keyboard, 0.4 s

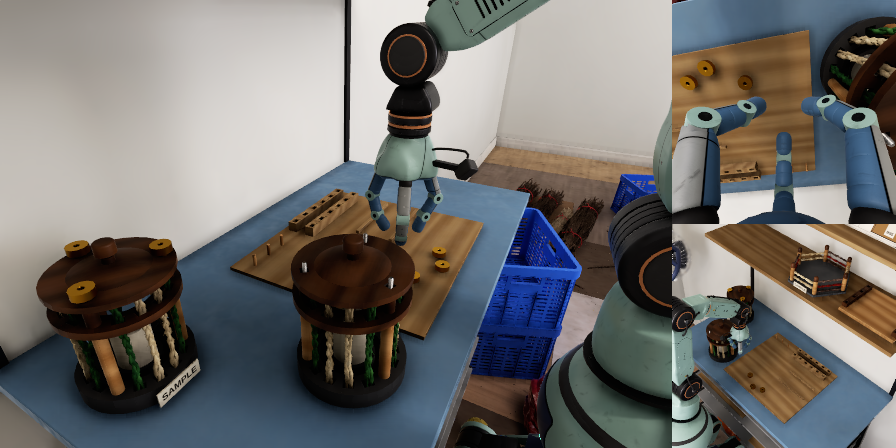R 101 300 558, 0 100 -1, -93 0 -36, 42, tips 0 -29 146, 25 14 147, -25 14 146. Base. Camera 1258, 0 47 88, 100 0 0

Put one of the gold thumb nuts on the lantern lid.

> d28 f56 w44 q26
